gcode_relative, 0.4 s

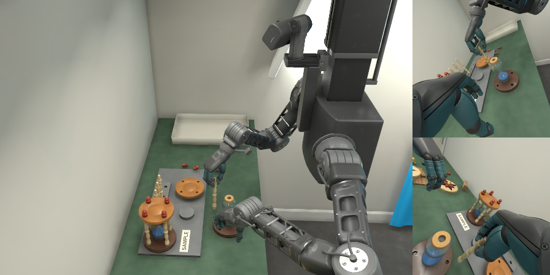R 413 -27 186, 3 3 -100, 85 53 4, 8, tips 15 35 124, 24 59 125, 7 57 125, -10 42 56. L 347 218 176, 0 -1 -100, -57 82 -1, 66, tips 15 -7 124, 21 -87 126, 4 -88 125, -12 -88 122. Base. Camera 373 1136 1184, 5 -83 -56, -100 -5 -1

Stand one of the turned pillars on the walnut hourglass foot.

T1 G91 G1 X-21.6 Y14.7 Z-15.7 A0.1 B-0.1 C0.8 S0.0
T1 M100 (thumb) -0.7 -4.6 1.5
T1 M100 (index) 0.3 1.1 0.3
T1 M100 (middle) -0.6 0.9 0.0
T1 M100 (ring) 0.0 1.4 -1.2
T2 G91 G1 X0.0 Y0.0 Z0.0 A0.0 B0.0 C0.0 S66.4
